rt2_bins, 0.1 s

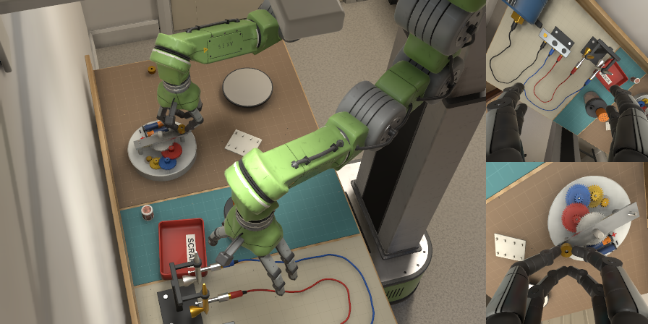R 492 -52 82, -4 -8 -100, 92 -40 0, 13, tips 18 -15 146, 18 15 146, -18 6 147, -18 -5 147. L 455 415 271, 0 0 -100, 60 -80 0, 126, tips 18 74 147, 18 -74 147, -18 -74 147, -18 74 147. Base. Camera 616 910 1347, -15 -54 -83, -97 26 1

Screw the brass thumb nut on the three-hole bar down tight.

0 128 128 128 128 128 128 210 128 128 128 128 128 128 128 128 128 128 128 128 128 128 128 128 128 128 0 128 128 128 128 128 128 128 128 128 128 128 128 128 128 128
